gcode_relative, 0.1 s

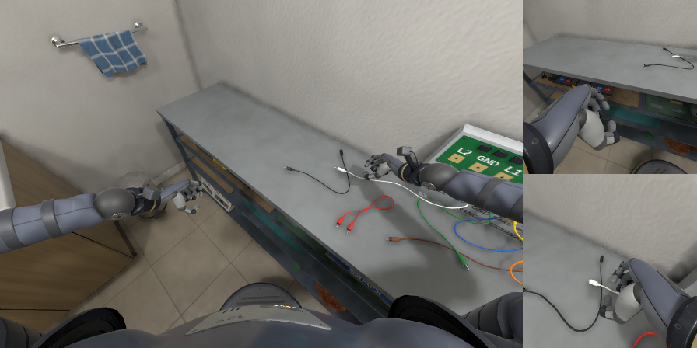R 532 -401 85, 25 51 -82, 89 -45 0, 14, tips 17 27 107, 18 67 107, 7 43 74, -10 40 66, -22 39 60. L 412 182 90, -10 -57 -82, -98 18 0, 13, tips 17 -27 107, 17 -67 107, 7 -44 74, -10 -40 66, -22 -39 60. Base. Head -2 52. Camera 125 -2 596, 62 -2 -79, -3 -100 0

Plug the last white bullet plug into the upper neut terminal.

T1 G91 G1 X11.6 Y-1.4 Z-7.1 A0.0 B0.0 C0.0 S13.9
T2 G91 G1 X0.0 Y0.0 Z0.0 A0.0 B0.0 C0.0 S13.4
